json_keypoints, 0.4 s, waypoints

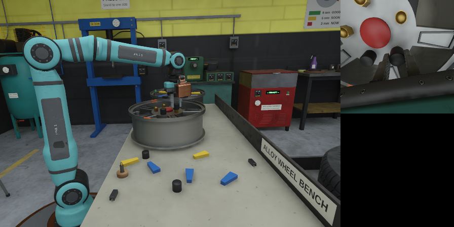R 505 -314 182, 0 0 -100, 75 -66 0, 30. Base. Camera -382 -809 435, 82 49 -28, 51 -86 -3
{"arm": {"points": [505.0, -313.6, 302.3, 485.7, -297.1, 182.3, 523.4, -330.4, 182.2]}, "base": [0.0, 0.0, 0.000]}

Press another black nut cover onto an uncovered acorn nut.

{"arm": {"points": [504.6, -313.7, 291.5, 496.7, -307.2, 171.5, 511.7, -320.5, 171.4]}}
